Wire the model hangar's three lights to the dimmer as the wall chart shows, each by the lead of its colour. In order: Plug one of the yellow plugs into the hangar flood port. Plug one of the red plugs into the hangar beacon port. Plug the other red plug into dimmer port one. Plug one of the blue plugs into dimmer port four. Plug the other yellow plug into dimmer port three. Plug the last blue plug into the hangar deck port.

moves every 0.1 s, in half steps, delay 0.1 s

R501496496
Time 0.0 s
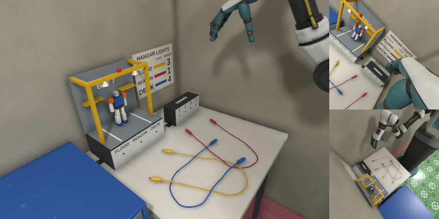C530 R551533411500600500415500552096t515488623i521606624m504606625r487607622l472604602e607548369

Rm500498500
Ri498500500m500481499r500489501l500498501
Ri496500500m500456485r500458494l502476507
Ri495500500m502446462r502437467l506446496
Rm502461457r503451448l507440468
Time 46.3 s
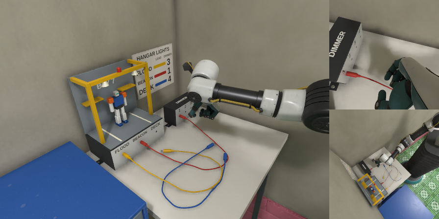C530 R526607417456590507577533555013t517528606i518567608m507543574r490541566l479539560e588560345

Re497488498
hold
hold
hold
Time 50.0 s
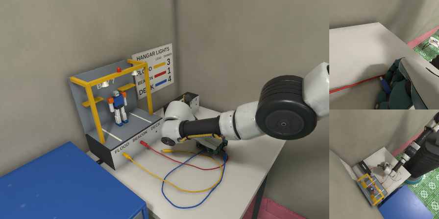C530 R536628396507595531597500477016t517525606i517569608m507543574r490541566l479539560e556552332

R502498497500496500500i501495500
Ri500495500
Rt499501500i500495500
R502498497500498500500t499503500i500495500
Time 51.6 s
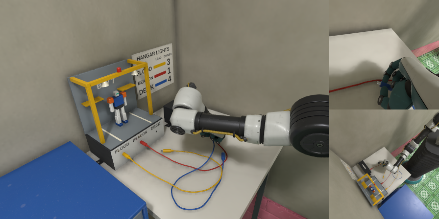C530 R537616400490595531599510500000t516536605i520556608m507543567r490540560l479539555e576563332

R529484616501438498500t503511494i501489493m500500497l500501498
R532496622504436495500t503512493i501488492m500501498r500501498l500501498
R534502626505434494500t503514492i501486491r500501499
R533504624505436494500t503515491i500485490m500501499r500501499l500501499
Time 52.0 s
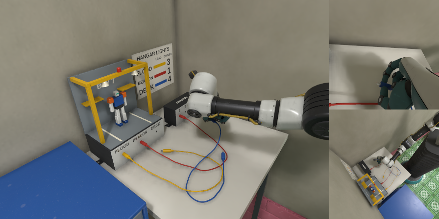C530 R541612420478595524591511539000t516536605i522556608m507544564r490541557l479540552e586560342

R531508614505442494500t504515491r499501499
R525514598505450496500r499501499
R514524565504464498500
R507528535503478500500
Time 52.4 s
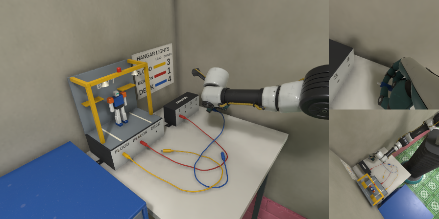C530 R546615442474595517570506571000t516536605i519556607m507545563r490542556l478541551e588553350

R500520510502490501500
R500508500502496501500
R501498496t503513493i503487492r500501500
Rt502509496i502491495m500501499r500501499l500501499
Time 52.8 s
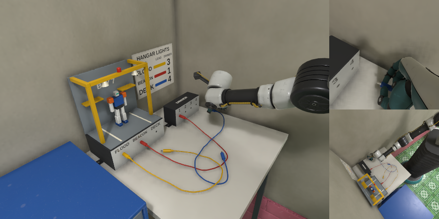C530 R546619447472595515562506578000t516536605i519556607m507545563r490542556l478541551e584551352

Rt502506497i502493496
R501494496
Ri500493496l501500500
Re505508504
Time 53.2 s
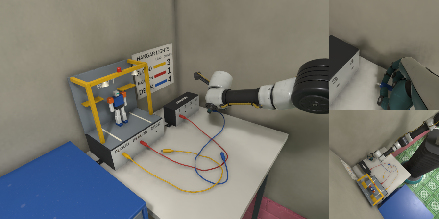C530 R547619447472595515562506579001t516535606i520556608m507546562r490543555l478542550e584551352

Re509514504
Re514522505
R501494498e515524506
R501492498e518526509
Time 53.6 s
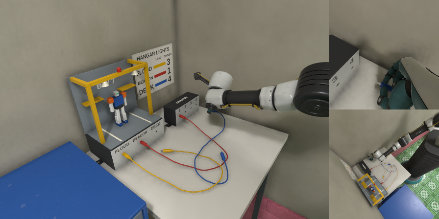C530 R547619447473595515562506578001t517535605i519556608m507546562r490543555l478542550e586554352

Re521530508
Re522532511
R500494497e522536511
Re522536514
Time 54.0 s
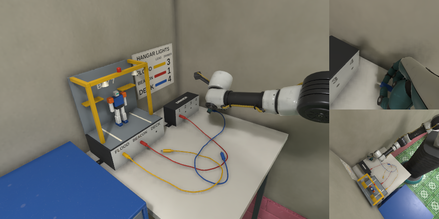C530 R547619447472595515562505578001t517535605i519556608m507546562r490543555l478542550e591560353

Re524536515
Re523534517
Rt500506497m500499501r500500501e521532518
Re521530518
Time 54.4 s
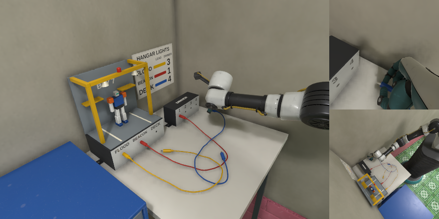C530 R547619447472595515562505578001t517535605i519556608m507546562r490543555l478542550e596567356

Re520530520
Re520528520
Re519526521
Re519524521
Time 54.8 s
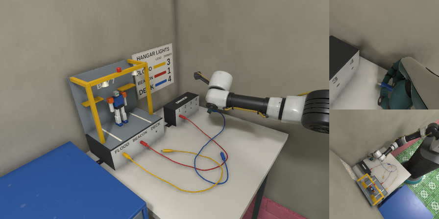C530 R547619447472595515562505578001t516535605i519556608m507545563r490543556l478542550e600573359

Re521520523
Re519518524
Re519514524
Re519510524
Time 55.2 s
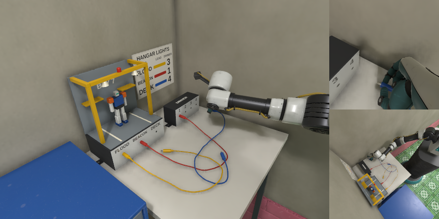C530 R547619447472595515562505578000t516535605i519556608m507545563r490543556l478542550e604577364

Re516506522
Re516502519
Re513500517
R502498497e511498513
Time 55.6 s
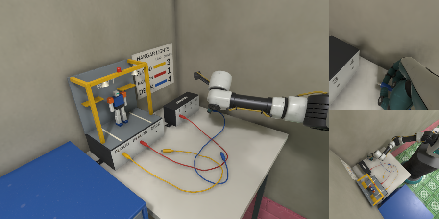C530 R546619447472595515562505578000t516535605i519556608m507545563r490543556l478542550e608579368

Re507498510
R502498497
Re504502505
hold
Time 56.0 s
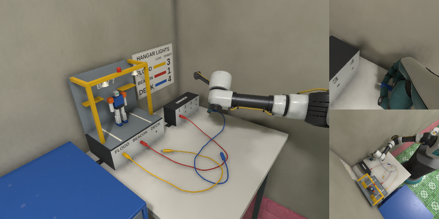C530 R546619447472595515562506578000t516535605i519556608m507545563r490543556l478542550e610578371

hold
hold
hold
hold
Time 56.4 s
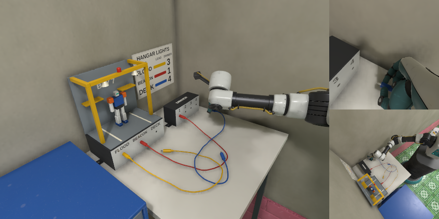C530 R546619447472595515562506578000t516535605i519556608m507545563r490543556l478542550e610577371

R489496512498504499500
R477494525498508496500
R461496533496512495500t501507497i502491495
R455496534496512495500t501509496i502490494
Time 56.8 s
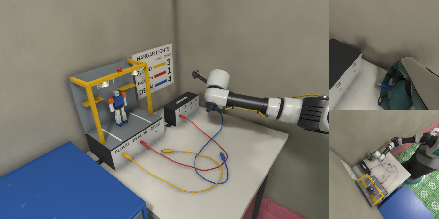C530 R545618450473595515564506577000t516535605i519556608m507545563r490543556l478542550e602584369

R460496528498508496500t501511495i502488493
R471494519500504497500t502512493i503487491
R483494513t503514492i502486490
R489496509i500488492
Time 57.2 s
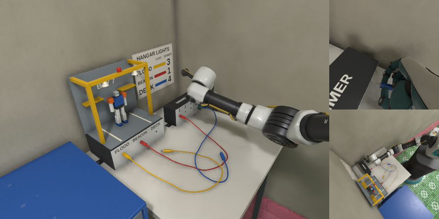C530 R537618455477596514568506573000t514535605i521555607m507545563r490543556l478542550e580587366

R490498507t503509496i502491495m500501499r500500499
R491496506t502506497i501494496
R493496502
R494496501
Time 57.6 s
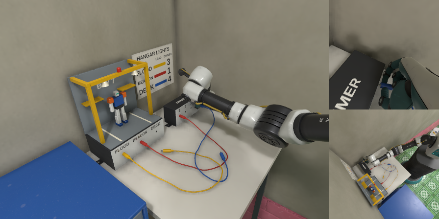C530 R535618457477596514568506573000t514535606i521555607m507546562r490543555l478542550e574586366

Rt503508496i500492495m500499501
R497496500t504509495i501490494
Rt505511495i503488493
Rt505513493i503486491
